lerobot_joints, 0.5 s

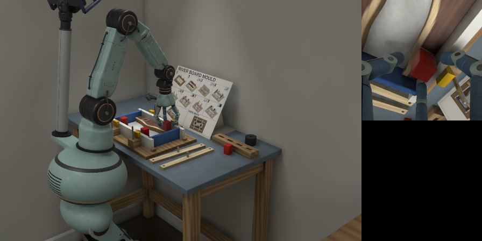R joints -2 9 128 -2 35 5, 353 11 91, 2 -1 -100, 100 -2 2, 58, tips 0 -37 146, 32 19 146, -33 18 146. Torso joints 270. Base. Camera -955 -1598 931, 61 70 -37, 75 -66 0
{"j1.pos": -2.2, "j2.pos": 8.6, "j3.pos": 127.7, "j4.pos": -1.7, "j5.pos": 34.5, "j6.pos": 4.5, "grip.pos": 41, "thumb_x.pos": 0.0, "thumb_y.pos": -36.9, "thumb_z.pos": 146.3, "index_x.pos": 32.3, "index_y.pos": 18.7, "index_z.pos": 146.2, "middle_x.pos": -32.6, "middle_y.pos": 18.4, "middle_z.pos": 146.4, "t1.pos": 269.6, "forward.pos": 0.0, "left.pos": 0.0, "turn_left.pos": 0.0}

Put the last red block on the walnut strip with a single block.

{"j1.pos": 3.1, "j2.pos": 5.6, "j3.pos": 123.9, "j4.pos": -0.1, "j5.pos": 41.3, "j6.pos": -1.9, "grip.pos": 42, "thumb_x.pos": 0.0, "thumb_y.pos": -36.9, "thumb_z.pos": 145.8, "index_x.pos": 32.3, "index_y.pos": 19.1, "index_z.pos": 146.1, "middle_x.pos": -32.7, "middle_y.pos": 18.6, "middle_z.pos": 146.3, "t1.pos": 269.5, "forward.pos": -0.1, "left.pos": -0.1, "turn_left.pos": 0.0}
